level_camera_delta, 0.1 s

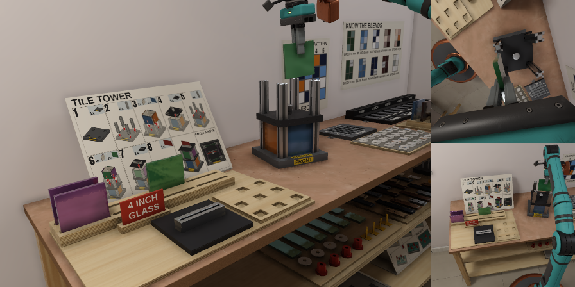R 244 23 1057, 7 100 2, -35 0 94, 8. Base. Camera 371, -1 27 96, 100 5 0

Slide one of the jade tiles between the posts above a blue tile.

R497509498500501500492 B500500500
